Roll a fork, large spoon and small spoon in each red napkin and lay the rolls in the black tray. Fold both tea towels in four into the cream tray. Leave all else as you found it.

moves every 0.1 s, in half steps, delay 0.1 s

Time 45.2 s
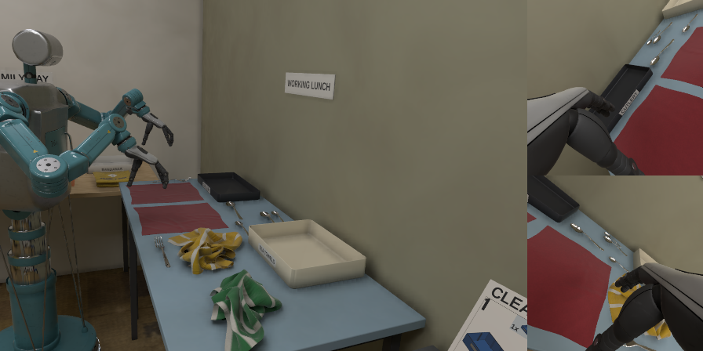C514 R407594590500600500599500513096t515488623i521606624m504606625e359573522 L385579708500600500401500487096t515512623i521394624m504394625e312566745

hold
B503502506
B510508520
B519516537
B525523551
B529526559
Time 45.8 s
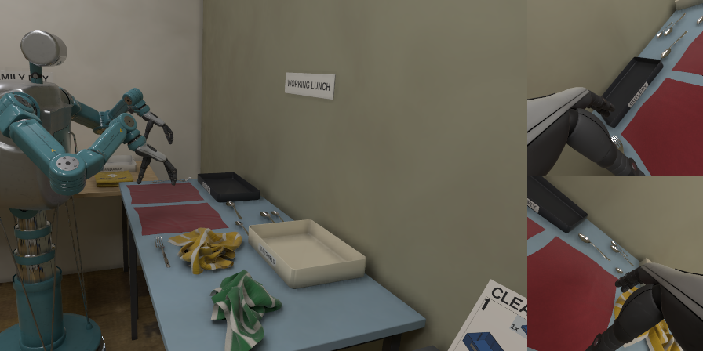C514 R416594609500600500597500523096t515488623i521606624m504606625e375573537 L382579725500600500403500477096t515512623i521394624m504394625e305566755

B529526558
B525522550
B517515536
B508507518
hold
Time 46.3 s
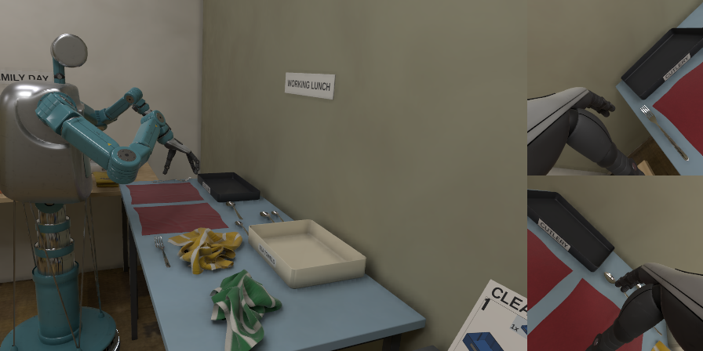C514 R425594643500600500592500538096t515488623i521606624m504606625e396573564 L373580752500600500408500462096t515512623i521394624m504394625e293566768

hold
hold
hold
hold
hold
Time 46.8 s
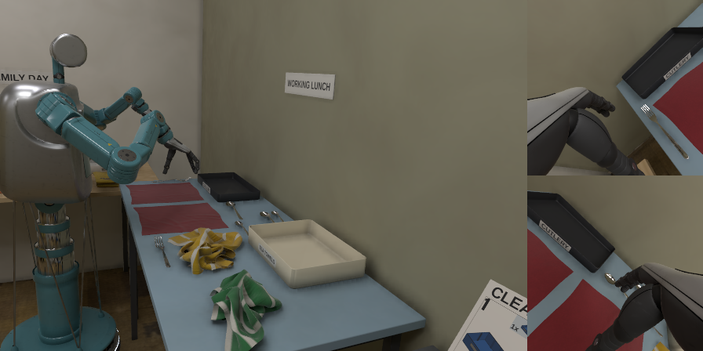C514 R425594642500600500592500538096t515488623i521606624m504606625e396573565 L373579751500600500408500462096t515512623i521394624m504394625e292566768

hold
E493506
E480516
E471523
E476519
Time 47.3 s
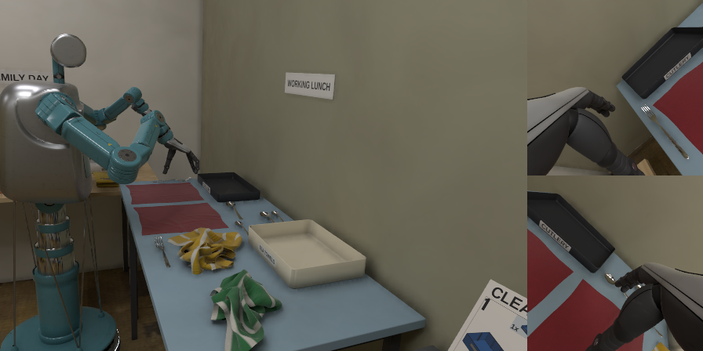C514 R425594642500600500592500538096t515488623i521606624m504606625e396573565 L373579751500600500408500462096t515512623i521394624m504394625e292566768

hold
hold
hold
hold
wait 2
R506500500t500502501i500498501m500498500 L503504499500504500500t500498501i500502501m500502500
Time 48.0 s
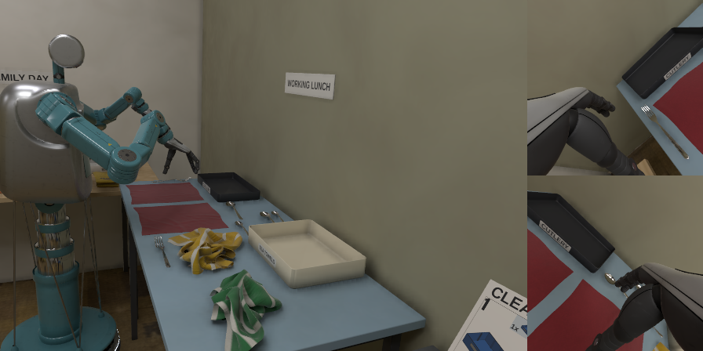C514 R425594643500600500592500538096t515488623i521606624m504606625e396573565 L373579751500600500408500462096t515512623i521394624m504394625e292566768

R515500500t500507501i500493501m500492500 L504510500500510500500t500493501i500507501m500508500
R523500501t500511501i500489501m500488500 L507516499500518500500t500489501i500511501m500512500
R532502500t500512500i500487500m500488500 L507520499500522500500t500487500i500513500m500512500
R540502501t500512500i500489500m500488500 L510526497500528500500t500488500i500511500m500512500
R547502502t500512500i500489500m500488500 L514530497500532500500t500488500i500511500m500512500
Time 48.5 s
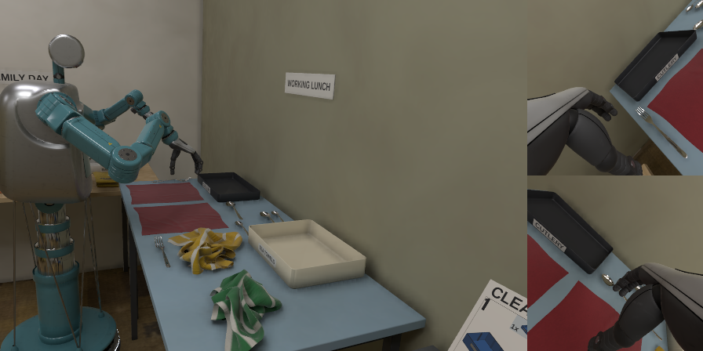C514 R432594643500600500592500538074t515502624i521590625m504592625e397572566 L375584751500600500403500478073t516497624i521410625m504408625e290567768

R549504501t500514500i500488500m500488500 L514532497500536500500t500486500i500512500m500512500
R549508501t500513500i500488500m500488500 L514534497500536500500t500487500i500512500m500512500
R549510501t500511500i500488500m500488500 L514534497501536498500t500489500i500512500m500512500
R549510501t500510500i500493500m500489500 L515534495499536497500t500491500i500507500m500511500
R548512500i500495500m500495500 L515532495500536500500t500497500i500505500m500505500
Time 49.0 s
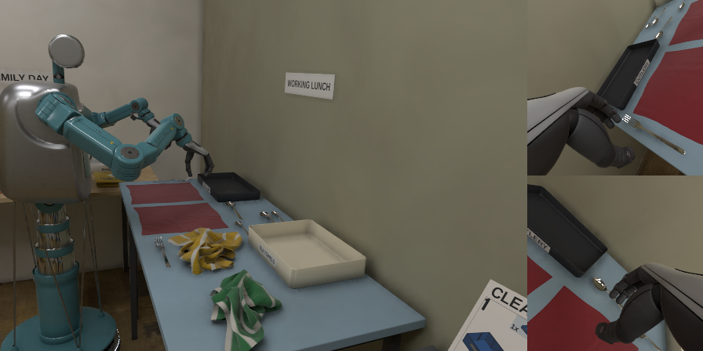C514 R443596643500600500592501538041t515519624i521574626m504575625e398571567 L378592750500600500400500507041t515481624i521426626m504425625e289569767

R547514502500498500500t500502500i500496500m500496500 L514532497500534500500t500498500i500504500m500504500
R547516502t500498500i500499500m500499500 L514532497500534500500t500501500i500501500m500501500
R547518502t500506499i500495499m500496499 L512534496500536500500t500492499i500505499m500504499
R545520501501500498500t500502500i500499500m500499500 L515532495500536500500t500499500i500501500m500501500
R545522501t500505499i500496499m500498499 L514532497500536500500t500494499i500505499m500502499
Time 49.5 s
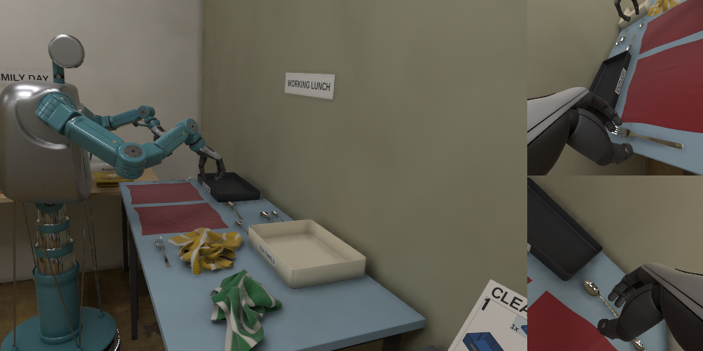C514 R456600643499600500592501539029t515524624i521568625m504569625e400570571 L382601749500600500408500539029t515476624i521431625m504432625e292572766

R542524502t500499500i500501500m500501500 L514532497500536500500t500501500i500499500m500499500
R542524502 L512534496500536500500
R542526502 L515532495500536500500
R540528501 L515532495500536500500
R538532503501498498500 L514532497501534498500
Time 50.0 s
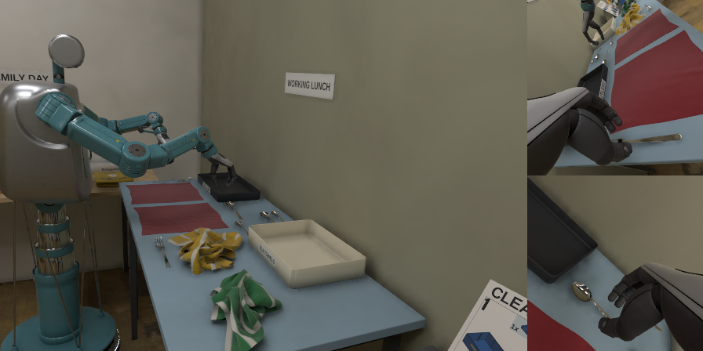C514 R467606644499600500592501539029t515525624i521569625m504569625e401570577 L386609748500600500425500566029t515475624i521431625m504431625e300575763

R533536503 L512534496501534498500
R529540503500498500500 L512532496500536500500
R525542502 L514532497502536501500
R519538501 L514528497502530501500
R514532502 L510524497500524500500
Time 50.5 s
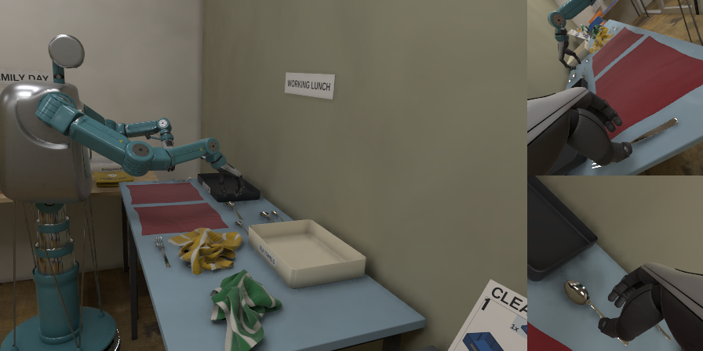C514 R476617645499600500591501541029t515525624i521569625m504569625e401571584 L390618747500600500452500588029t515475624i521431625m504431625e312576758

R508524501501498498500 L507516499500520500500
R506518500 L505512498500514500500
hold
L500502500500502500500
hold
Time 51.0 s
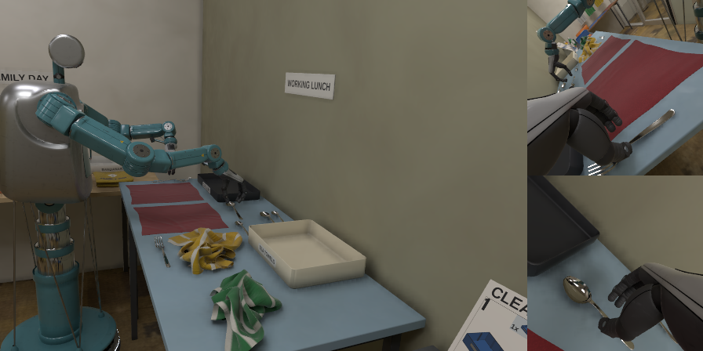C514 R477621645500600500591500542029t515525624i521569625m504569625e401572586 L391621747500600499462500592029t515475624i521431625m504431625e316576757

hold
hold
L502528501
L503550503
L501542503
hold
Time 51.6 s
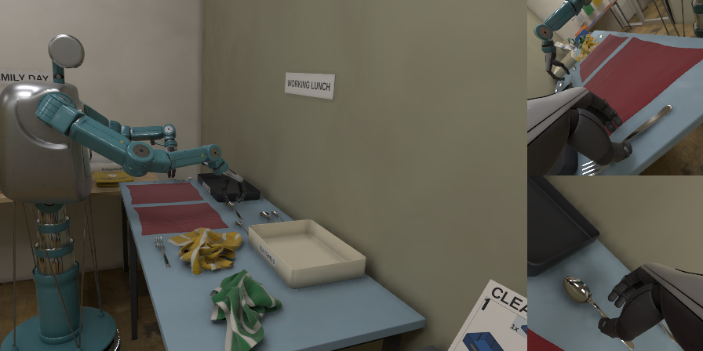C514 R477621645500600500591500541029t515525624i521569625m504569625e401572586 L391628747500600499462501592029t515475624i521431625m504431625e317578755

R500500500
hold
hold
L500502500
L500504500
L500506500
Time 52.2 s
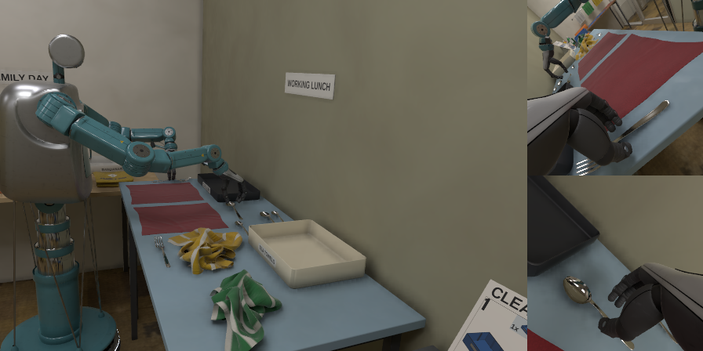C514 R477621645500600500591500541029t515525624i521569625m504569625e401572586 L391628747500600500462500592029t515475624i521431625m504431625e317578755

L500506500
L500506500
L500506500
L500508500
L500508500
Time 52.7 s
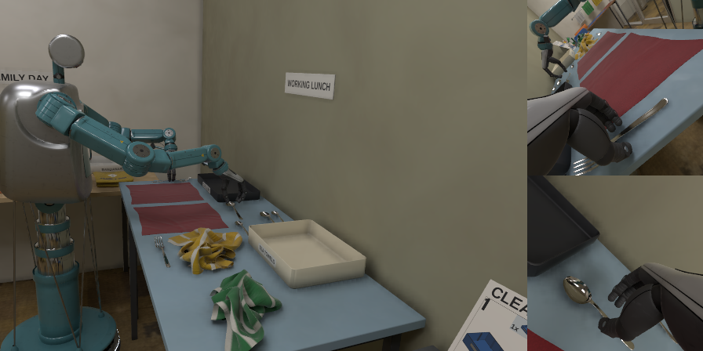C514 R477621645500600500591500541029t515525624i521569625m504569625e401572586 L391630747500600500462500592029t515475624i521431625m504431625e317579754

L500506500
L500506500
L500508500
L500500500
Lt499500501
hold
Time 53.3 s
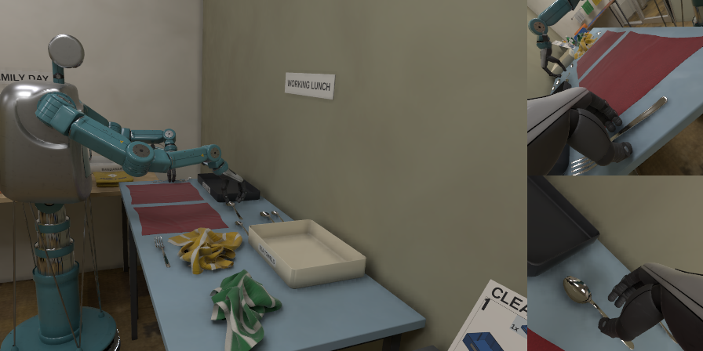C514 R477621645500600500591500541029t515525624i521569625m504569625e401572586 L391631747500600500462500592030t516476624i521431625m504431625e317579754

hold
hold
hold
R503516503500506500500
R506532507500512500500 L500500500
R506544507500510500500
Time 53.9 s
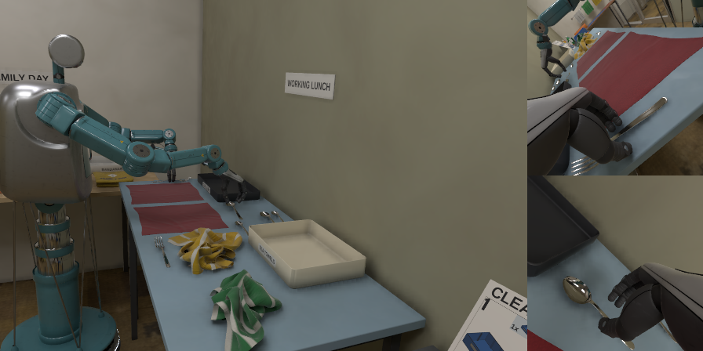C514 R477622645500600501592500540029t515525624i521569625m504569625e401572587 L391631747500600500462500592029t515475625i521431625m504431625e317579754

R504542502500506500500 Lt499501499
R500528500
hold
R500500500 Lt501500500
hold
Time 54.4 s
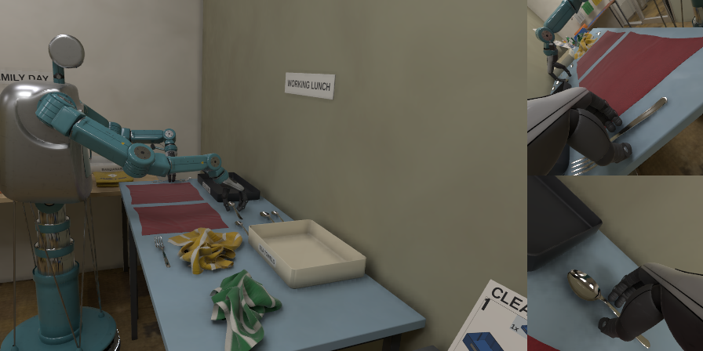C514 R478630646500600501594500535029t515525624i521569625m504569625e399574591 L391631747500600500462500592030t514476624i521431625m504431625e317579754

hold
Rt500504500i500496500m500496500 Lt500496500i500504500m500504500
hold
Rm500496500 Lt500496500m500504500
Rt500503500i500496500m500496500 Lt500496500i500504500m500504500
Rt500503500i500496500m500496500 Lm500504500
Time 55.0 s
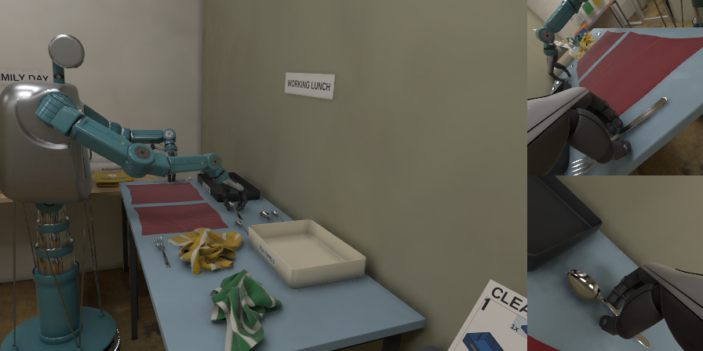C514 R478630646500600501594500535021t515529624i521565625m504565625e399574591 L391631747500600500462500592022t515472624i521435625m504435625e317579754

Rm500496500 Lt500497500i500504500m500504500
Rt500503500i500496500m500496500 Lt500497500i500504500m500504500
Rt500503500i500496500m500496500 Lt500497500i500504500m500504500
Ri500496500m500496500 Lt500497500i500504500m500504500
Rt500503500i500496500m500496500 Lt500496500i500504500m500504500
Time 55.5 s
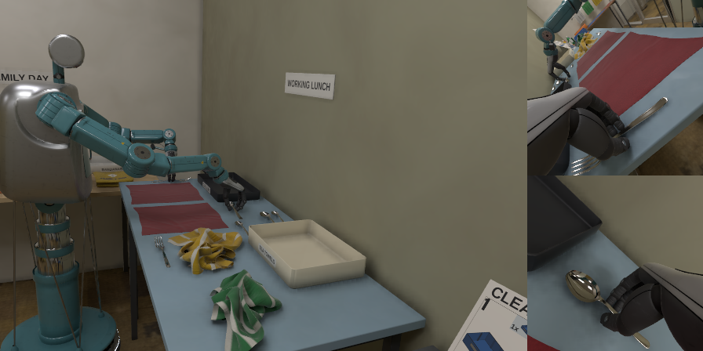C514 R478630646500600501594500535011t516533624i521559625m504559625e399574591 L391631747500600500462500592011t516467624i521441625m504441625e317579754

Rt500503500i500496500m500496500 Li500504500m500504500
Rt500503500i500496500m500495500 Lt499496500i500504500m500505500
Rt499503500i500495500m500495500 Lt499501500i500505500m499500500
Rt499499500m500499500 Lt500498499i500501499m500501499
Rt500505499i500498499m500499499 L502500501t501491497i500504498m500502498
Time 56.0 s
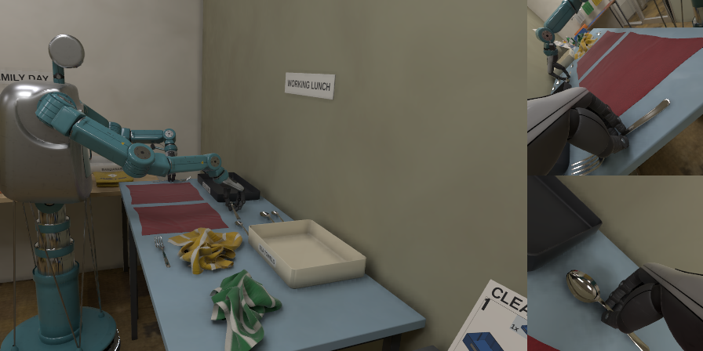C514 R478630646500600501594500535003t515535624i521553626m504553626e399574591 L391631747500600499462500592006t515466625i521446626m504445625e317579754

Rt501511496i499495497m500498498 Lt502485495i499507497m501504498
Rt502516494i499493496m500496497 Lt502484495i499509497m500505498
Rt501512496 Li499509496
Rt501510497i500493498m500497499
Rt500493502i501504501m500502502 Li500510496
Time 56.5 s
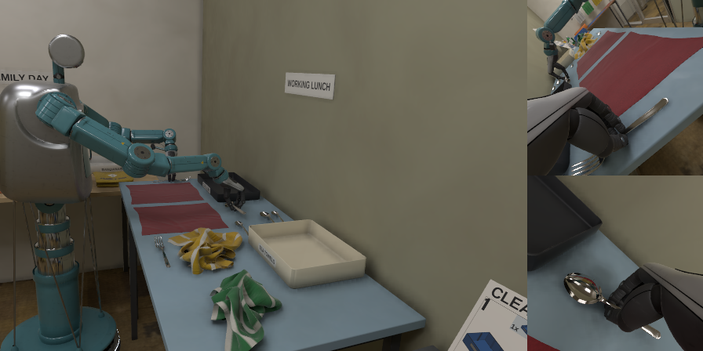C514 R478630646500600501594500535000t515543622i521551624m504550623e399574591 L391631747500600500462500592002t516463624i521446625m504445625e317579754

Rt500496502i500502501m500503502
Rt501504499i500497499m500499500
Rt502513496i499491497m500497498
Rm500496498
Rt501506498i499497498m500501500
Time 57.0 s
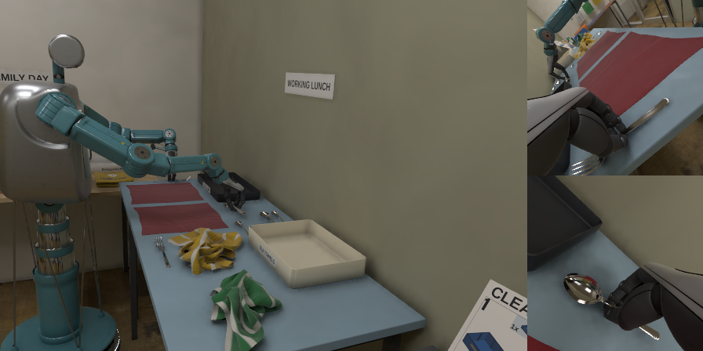C514 R478630646500600501594500535000t515543623i521551625m504550624e399574591 L391631747500600500462500592002t516463624i522446625m504445625e317579754

R501498498t500495500i500505500m500507501
Rt500489502i500510501m500512502
R502496496t500489502i501509501
hold
R501498498i500503500m500502500
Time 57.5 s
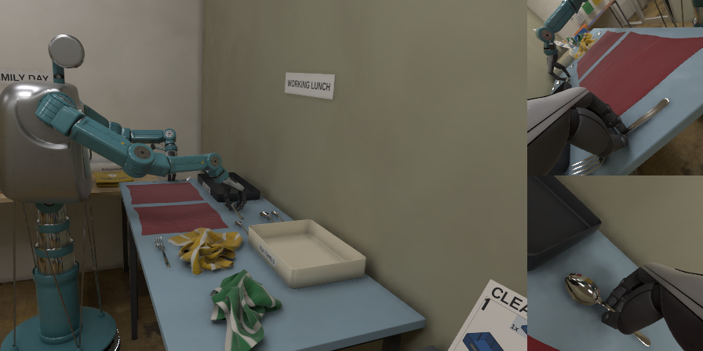C514 R478630645500600501594500535014t515533624i521561625m504562626e400574590 L391631747500600500462500592002t516463624i522446625m504445625e317579754

hold
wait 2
Rt500504500i500497500m500497500
Rt500506500i500495500m500495500
Rt500506500m500495500
Rt500505500i500495500m500495500
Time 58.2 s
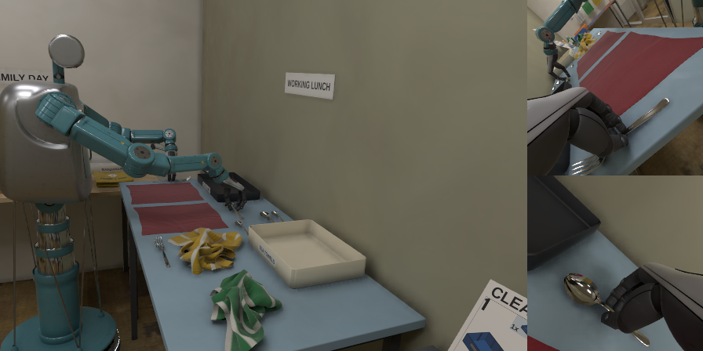C514 R478629645500600501594500535009t515535625i521559625m504559625e400574590 L391631747500600500462500592002t516463624i522446625m504445625e317579754

Rt500505500i500495500m500495500
Rt500500499i500495500m500499500
Rt500502499i500497500m500498499
Rt501509497i500496498m500496498
Rt501515496i499493497m500495498
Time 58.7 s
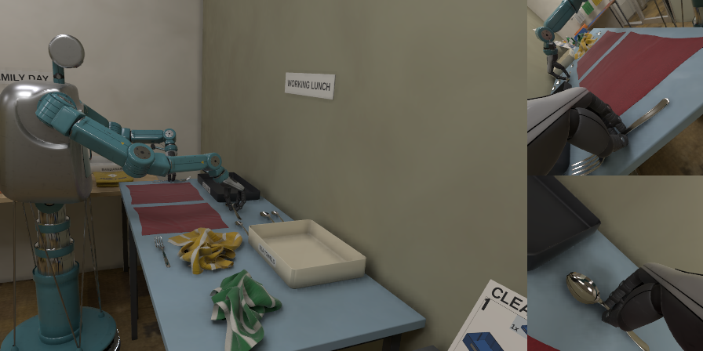C514 R478629645500600501594500535003t515537625i521554626m504556626e400574590 L391631747500600500462500592002t516463624i522446625m504445625e317579754

Rt502519494i499491496m501494498
Rt501516494m501494497
Rt502512495i500491496
hold
hold
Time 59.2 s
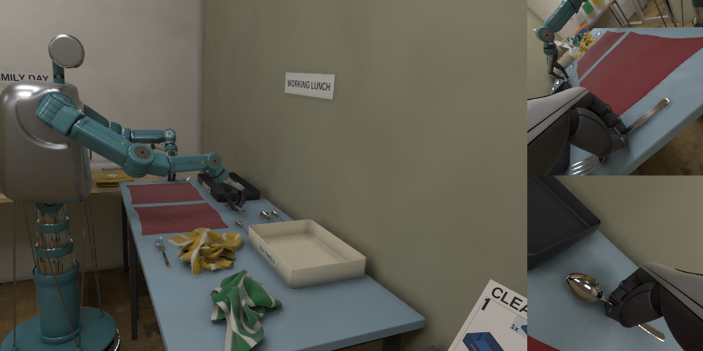C514 R478630645500600501594500535000t515545623i522553625m505551624e400574590 L391631747500600500462500592002t516463624i522446625m504445625e317579754

Rt501503499i499496499m500500501
Rt500496501i499501500m500502501
Rt500490501i500507500m500508501
Rt500485501i500512500m500511500
Rt500485501i500513501m500513501 Lm501506497
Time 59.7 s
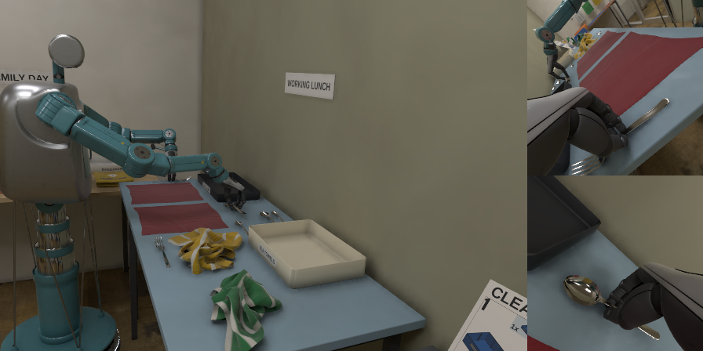C514 R478629645500600501594500535002t515539624i521556625m504556625e400574590 L391631747500600500462500592002t516463624i522446625m504445625e317579754

hold
hold
Ri500501500
hold
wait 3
Rt500506500i500494500m500494500
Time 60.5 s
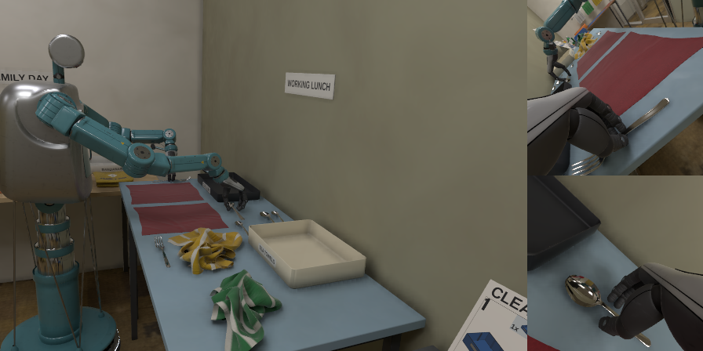C514 R478629645500600501594500535026t515526625i521567626m504567626e400574590 L391631747500600500462500592002t516463624i522446625m504446625e317579754

hold
Rt500506500i500494500m500494500
Rt500505500i500494500m500494500
Rt500505500i500494500m500494500
Rt500505500i500493500m500494500
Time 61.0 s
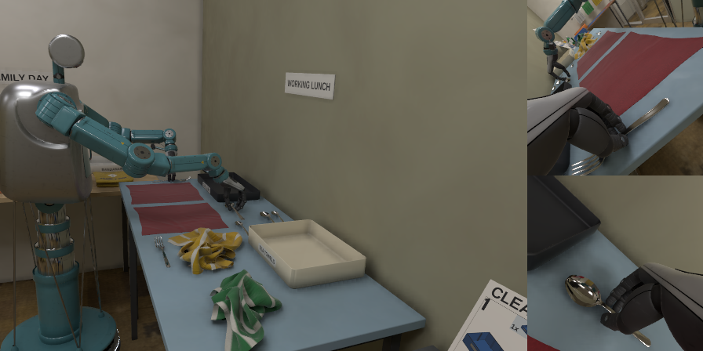C514 R478629645500600501594500535010t515534625i521559626m504559626e400574590 L391631747500600500462500592002t516463624i522446625m504446625e317579754

Rt500505500i500493500m500494500
Rt500501499i500496499m500499499
Rt501506498i500496498m500498498
Rt501511496i499495497m500497498
Rt501514495i499494497m500496498
